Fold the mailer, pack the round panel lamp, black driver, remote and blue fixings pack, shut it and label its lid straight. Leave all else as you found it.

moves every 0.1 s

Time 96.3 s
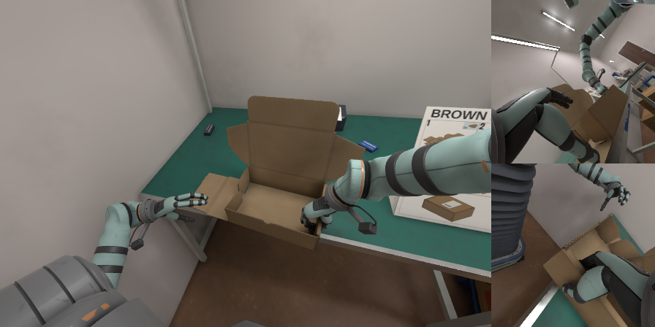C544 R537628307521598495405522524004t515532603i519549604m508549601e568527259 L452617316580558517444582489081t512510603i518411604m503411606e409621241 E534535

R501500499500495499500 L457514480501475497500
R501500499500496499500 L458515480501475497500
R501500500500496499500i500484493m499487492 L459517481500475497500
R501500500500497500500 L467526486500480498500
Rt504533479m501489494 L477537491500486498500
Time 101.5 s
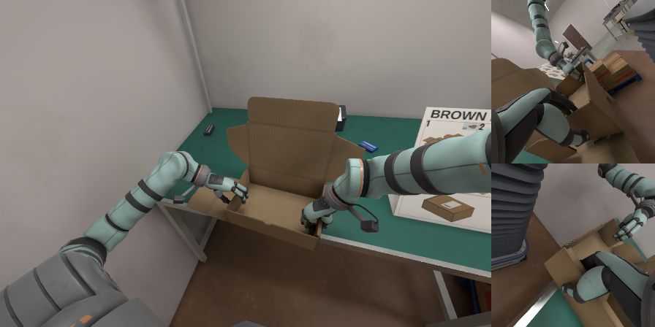C544 R538628307522597497404522518004t516532603i519549604m507549601e568527260 L481622328530595496405531511034t513484605i517438605m503437605e399604282 E534535

L498499500501501501500t500496500i500506500m500505500
L498499500501501502500t500496500i500506500m500505500
L498499500t500496500i500506500m500505500
L498499500500500502500t500496500i500506500m500505500
L498499500t500495500i500506500m500505500
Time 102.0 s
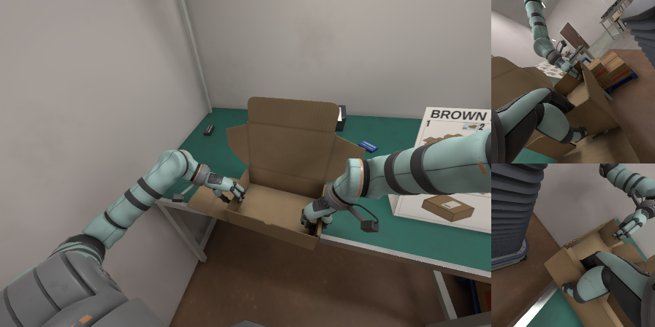C544 R538628307522598497404522518004t516532603i519549604m507549601e568527260 L480623328527596496405528512019t513478605i517447606m503445605e398603283 E534535

L498499500500501502500t500495500i500506500m500505500
L498499501t500495500i500506500m500505500
L498499501501500501500t500495500i500506500m500505500
Rt498533479i498485493m497487493 L498499500501500502500t500495500i500507500m500505500
L498499500500501502500t500495500m500505500
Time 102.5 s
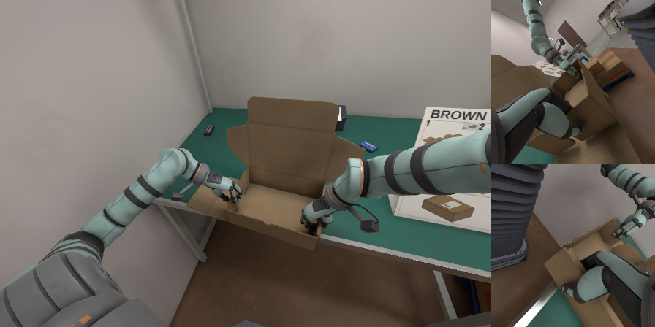C544 R538628307522598497404522518004t515532603i518549604m506549601e568527260 L479623329524597496404525513004t513471605i518456606m503453605e398601285 E534535

Lt500495500m500505500
Ri499484492m499489494 L499499499t500498500i500503499m500501500
L498499497501499500500t502483493i499512495m500504497
L497499494501497500500t504468483i498522489m501509494
R500500498500501500500i497486494m498488494 L496499490500496500500t507460473i496528482m501512492
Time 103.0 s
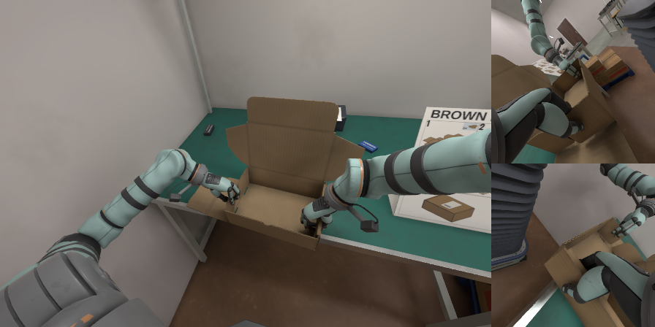C544 R537628307522598496404522519004t514532603i520549604m506548601e568527259 L477623328524597498404524511000t512468604i518459605m504457604e397601283 E534535

L495499488500496500500
R500499498500500499500 L495499488500495500500
R500499499500501499500t501532480i499483493m501491496 L496499489499495499500t507463475
L497499491499496499500
L498499492500497500500
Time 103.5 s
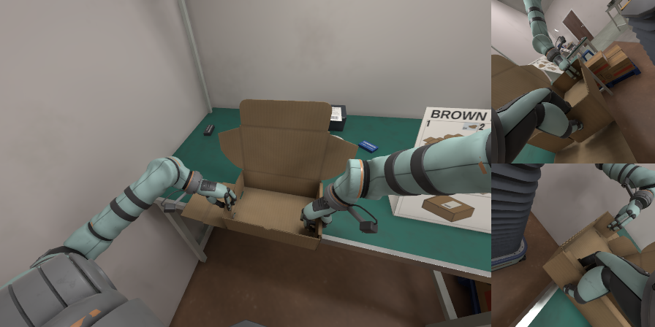C544 R537628307522598496405522521004t512533603i522549604m503549601e568527259 L475623323524597499403524503000t512467604i518459605m504456604e393601276 E534535

Ri496487495 L499499494e500504494
hold
hold
Ri496485493m501490495
hold
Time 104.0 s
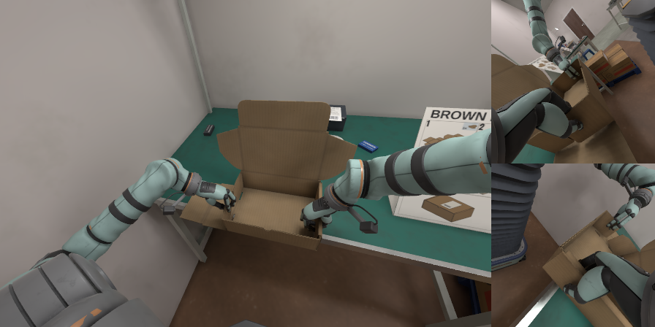C544 R537628307522598496405522521004t512533603i519550604m502549601e568527260 L475623322524597499403524502000t512467604i518459605m504456604e393602275 E534535

Ri497484492 Le511515496
Ri499483492 Le522528492
Le527531492
Le529529493
Rt502532480i494487495 Lt508464475e526523495
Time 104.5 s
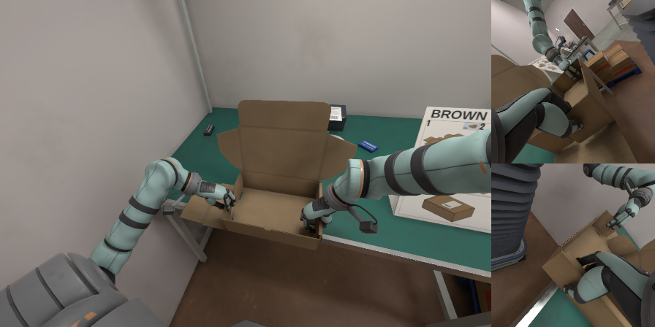C544 R537628307522598496405522521004t513532603i525549604m503549601e568527259 L475623322524597499403524502000t512467604i518459605m504456604e404614271 E534535

R501499498 L500499498
hold
Ri496484493m502489495
Ri496483492
hold
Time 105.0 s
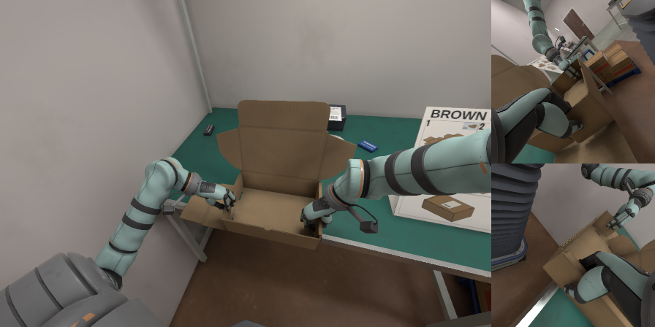C544 R537628307522598496405522521004t511533603i518550604m504550602e568527260 L475623322524597499403524502000t512467603i518459605m504456604e407617271 E534535

Lt504479490i498515492m500506497
Rt505531481i500481491m500487493 L500498499t499500500i500501500m500500501
L500496499t500501500i500499500m500499500
L500495499t500501499i500499500m500498499
Ri498482492 L500494499t500501499i500498500m500498499
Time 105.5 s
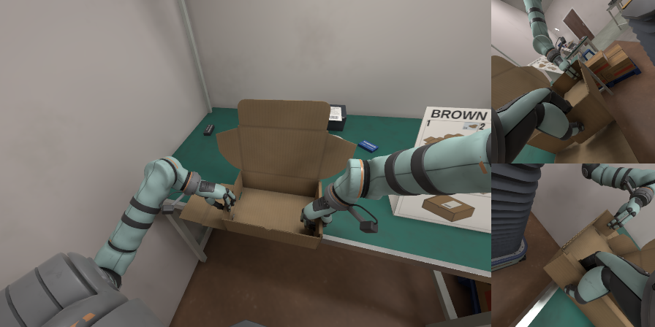C544 R537628307522598496405522521004t510533603i519550604m504550602e568527259 L475622322524597499403524502002t512470604i518456606m504455604e406616271 E534535

L501492499t500501500i500498500m500497500
Rt505532480i496484493 L501486498t500508500i500486500m500491501
R500499498500500500500 L500479498t500512501i500484500m500486501e496492511
L491475498501498497500t501516501i500482500m500483501e493493503
Rt505532480i499482492 L477475496503494493500t501518501i500483500m500482501e488497484
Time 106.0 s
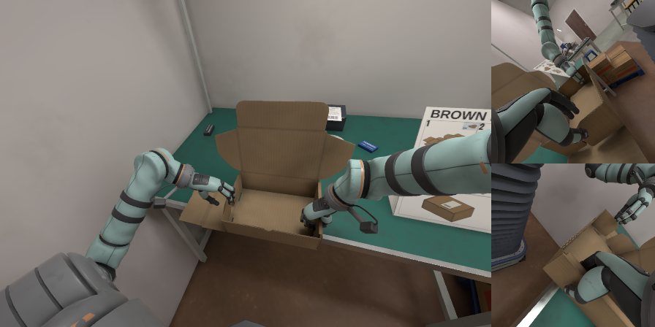C544 R537628307521598496405522521004t511533603i516549604m504550601e568527259 L472612322527596501404527500033t513484605i518438606m504438605e403613274 E534535

L466485492504489488500t500518500i500483499m500481500e493509459
L460500487505485483500t500519500i500482500m500481500e508521435
Rt506532480i497484492 L458511483506483481500t500518499i499485500m500482500e523525425
L458515482507482481500t500512498i499489499e532520429
L459516482506482481500i500493498e530510436
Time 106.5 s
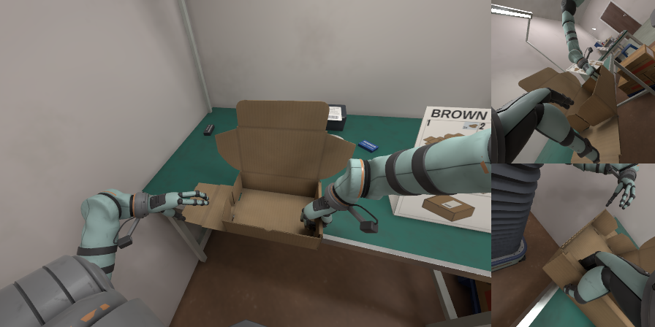C544 R537628307521598496405522521004t512533603i519549604m504550601e569527260 L451614315553581523421558478081t513509604i517414605m504412606e410622241 E534535

L459516483506482481500e526501445
L459517483507482481500e529500457
L459519483507482481500e532502468
L466528486505485483500e524501479
L476540491504489488500e509497487
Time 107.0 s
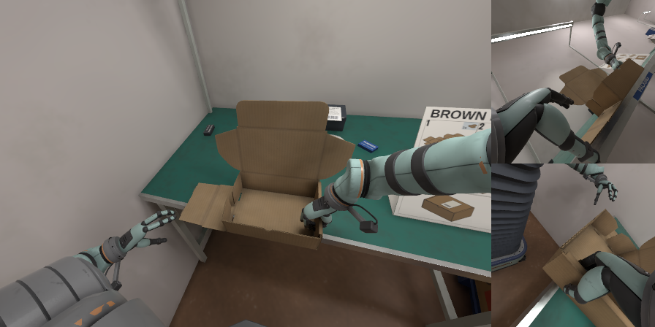C544 R537628307521598496405522521004t512533603i519549604m504550601e569527260 L431627309566556550454583467081t512510603i518413605m504411606e424623219 E534535

L486547496502493493500e501499497
L495550500e502505508
L500551503
Rt507532480i498483492 L502550504
L502538502
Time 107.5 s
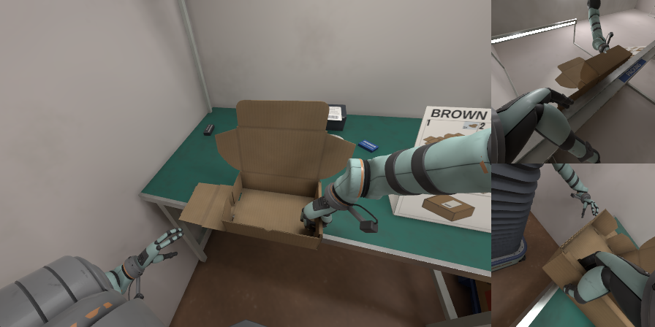C544 R537628307521598496405522521004t513533603i523549604m504549601e569527260 L429654310567552553460585467081t512510603i518413605m504411606e426625224 E534535

L501517500
hold
hold
hold
hold
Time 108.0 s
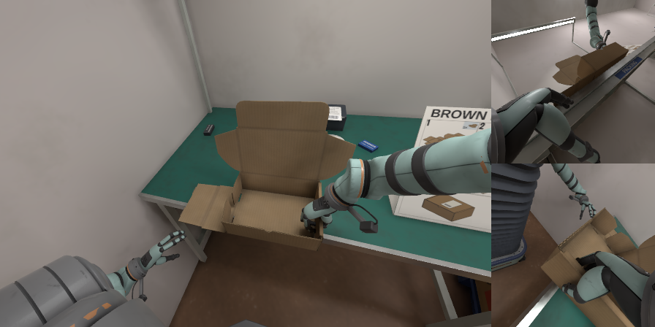C544 R537628307521598496405522521004t515532603i525548604m505549601e569527260 L429656310566553553459585466081t512510603i518413605m504411606e426626226 E534535

Li501488494m500485496
Li502489495m500481494
Rt505533479i492483491 Li502489495m500483494
Li501490494m500488495
Li501490494
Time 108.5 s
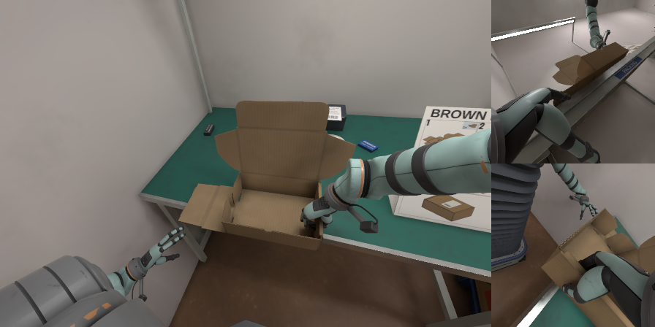C544 R537628307522598496405522521004t514533603i517549603m504549601e568527260 L429656310566553553459585466081t512511603i520400599m503389599e426626226 E534535

Li501490493
hold
Ri500483492
Li500496497
hold
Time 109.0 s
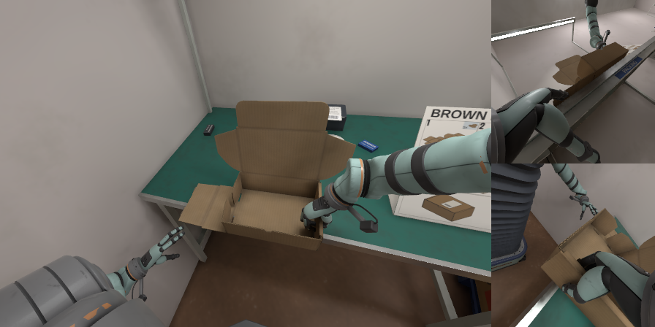C544 R537628307522598496405522521004t515532603i522548603m505549601e568527260 L429656310566553553459585466081t512510603i520394595m503387598e426626226 E534535

hold
hold
L504499512501500499500
L508499525502500499500
L510499530502499499500
Rt503533479i494482491 L509498527501499498500
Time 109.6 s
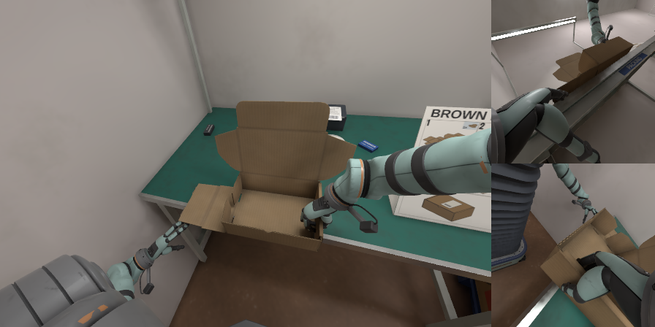C544 R537628307522598496405522521004t516532603i523548603m505549601e569527260 L432657319567551554461586468081t512511603i520393595m503387598e427628233 E534535

L505491516
L502482505
Rt504533479i500484492 L502469499501501500500
L504458498501504500500
L510453498500507500500
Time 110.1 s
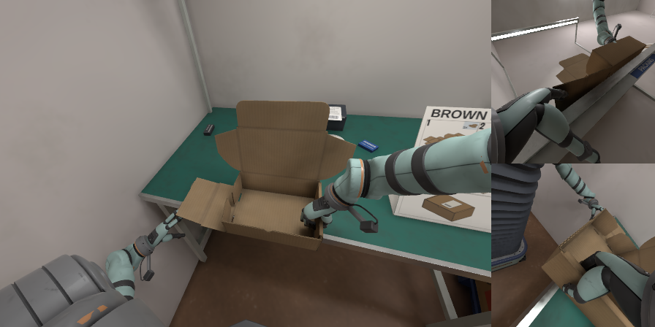C544 R537628307522598496405522521004t514533603i517549603m504549601e569527260 L434644323569550553460587469081t512510603i520393594m503387598e425627233 E534535

L517452497500509500500m500499500
L524454496501512499500i501496497
L528460495501514499500i503492493e490497507
L519476496501510499500i504493493
Li504493493
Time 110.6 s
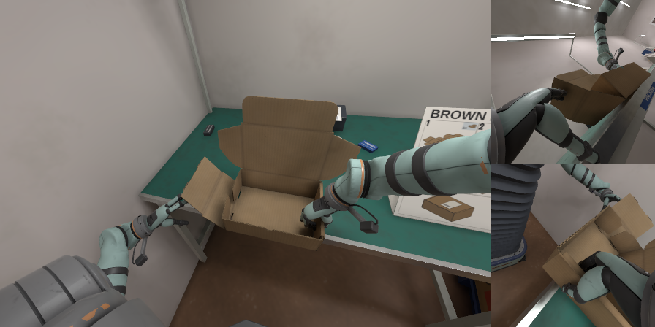C544 R537628307521598496405521521004t514532603i517549603m504549601e569527260 L446624322577550538455586477081t512510603i521390592m503386598e419625233 E534535

Li503493493
L500498499i502493493
L503496499500501500500i498505504m500522507
L518486497500509500500t501500500i494531517
Rt503533479i500484493 L535476494500518500500i494535518m500517505
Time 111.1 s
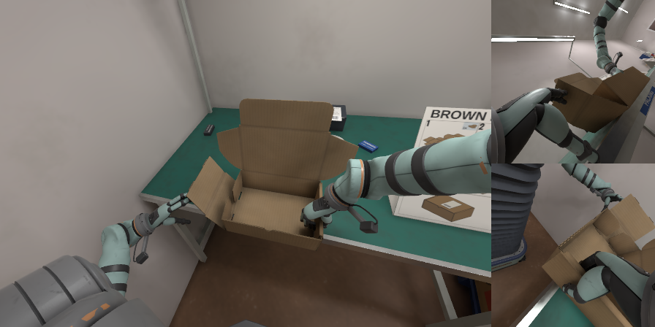C544 R537628307521598496405522521004t514533603i517549603m504549601e569527260 L449622321580550533454587480081t513511603i519397597m503403604e418625234 E534535

L546478493501523500500i497531511m500507501
L550485494501525500500t501500500i499517503
Ri497483492 L549494495500524502500t499500500i500507501m500502500
L544500496500522505500i501499500
L534495501501520509500i501493499
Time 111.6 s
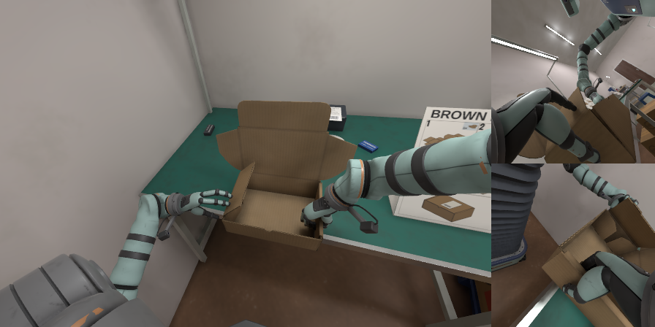C544 R538628307522598496405522521004t513532603i514548603m504549601e569527260 L475616318585552496448585502079t513510603i516428608m503410605e415625252 E534535

Ri503485493 L523488506501516511500i502491499e494491546
L511490505501509508500i502490498
Li502491498
Ri498483492 Li501492498
L500498498i501494498
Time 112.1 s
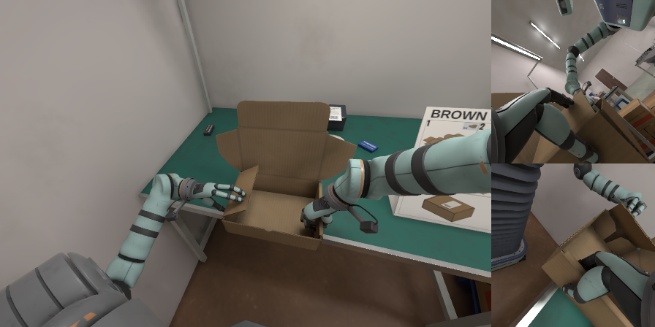C544 R537628307522598496405522521004t514532603i521549604m504549601e568527259 L480613319577561484440579512081t512510603i518414605m503410605e412622264 E534535

Li500495498
hold
hold
Li500499500
hold
hold
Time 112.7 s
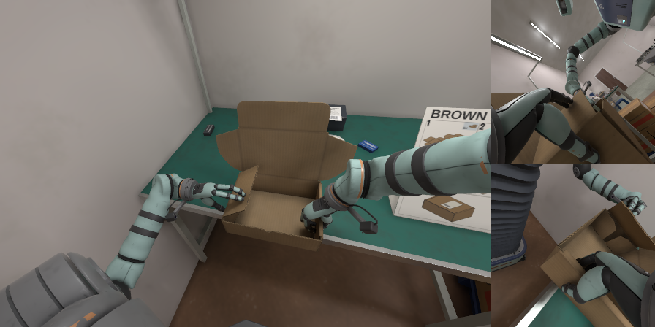C544 R537628307522598496405522522004t515532603i523548604m504548601e569527259 L480613319578561484440579512081t512510603i518410604m504410605e412622264 E534535

Ri493483491 L503501500501501507500t500492501i500503501m500503500
L505503501503501513500t500487501i500508501m500509500
L504504500504501515500t500484501i500514501m500513500
L504505499503500515500t500499500i500514500m500513500
L504505499503500514500i500513500m500513500
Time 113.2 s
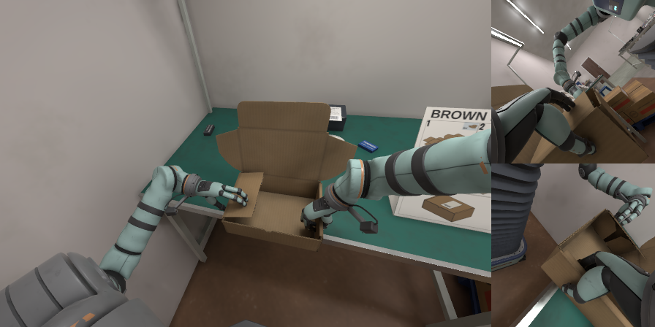C544 R538628307522598496405522521004t515532603i521548603m504548601e569527260 L482616320561578487423562516066t513502604i518424605m504422605e409619269 E534535

L503505499503500514500t500503500i500513500m500512500
L502505499503500513500i499513500m500512500
L501504499503500512500t500489501i499503500m499500500
L501505500503500512500m500497500e498495510
L501505500503500512500e499495510
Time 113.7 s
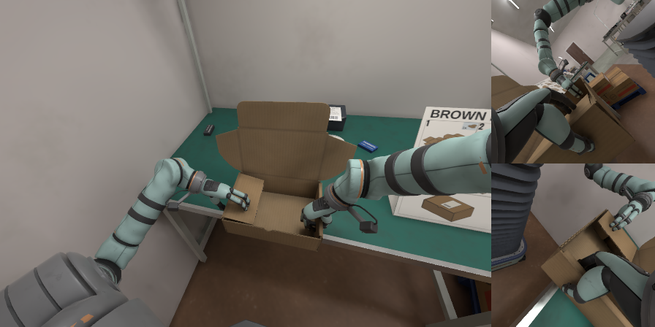C544 R537628307522598496405522521004t515532603i521548603m504548601e568527260 L482620320541591491411542519057t513497605i518429605m504426605e406615275 E534535

L500505500502500511500t500496500i500504500m500501500
L500505500502500510500
L500505501502500510500
L500504501502500509500t500494500i499506500m500504500
L499503500502500509500i499506500
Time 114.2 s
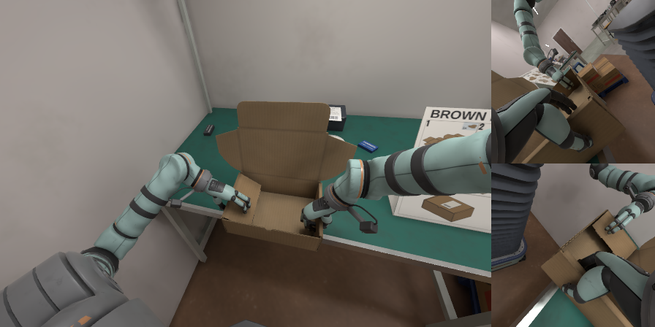C544 R537628307522598496405522521004t515532603i521548603m504548601e568527260 L481623321524597494405524521049t513492605i518432605m504429605e404611280 E534535

L499503500502500509500t500495500m500504500
L499502500502500507500t500495500i500506500m500504500
L498502501502499504500t500495500i500506500m500504500
L498501501501499503500i500506500m500504500
L498501500500500503500t500495499i499507499m500504500
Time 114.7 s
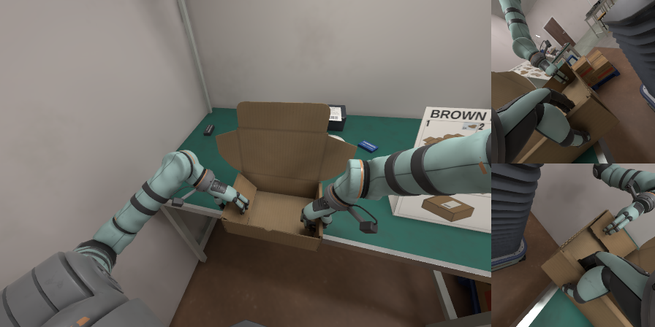C544 R537628307522598496405522521004t515532603i521548604m504548601e568527260 L480624321514599497403514521038t513486605i518436606m504434605e402608283 E534535

L498501500501500503500t500495499i499507499m500504500
L497502501501500503500t500495499i499507499m500504500
L496505501501501503500i500507499m500504499
L495507502501502502500t500497499i500507499e503503500
L496505501t500497500i500506500m500503500
